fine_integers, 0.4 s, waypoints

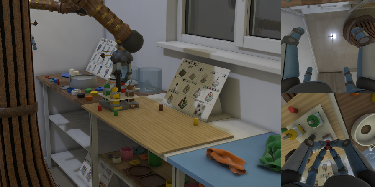R 551 89 155, 0 0 -100, 95 30 0, 24, tips 0 -21 179, 22 1 178, 0 22 179, -22 0 179. L 110 655 309, 0 0 -100, 66 -75 0, 195, tips 0 110 179, 110 0 179, 0 -110 179, -110 0 179. Base. Camera -548 -2062 698, 48 84 -25, 87 -49 0
55131,8869,15506,18576,25270,16,2362,0,-2133,17886,2167,86,17824,-6,2189,17889,-2191,-7,17893,11005,65502,30949,-29369,-11045,-8,19540,0,10971,17885,10970,3,17886,-3,-10982,17879,-10981,0,17880,0,0,0

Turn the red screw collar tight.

55101,8843,15126,21783,22581,-12,2419,0,-2185,17923,2220,-23,17879,-21,2213,17862,-2127,-33,17894,11086,65493,30940,-29369,-11042,-2,19540,0,10971,17885,10970,3,17886,-4,-10982,17879,-10981,-1,17880,-3,3,0
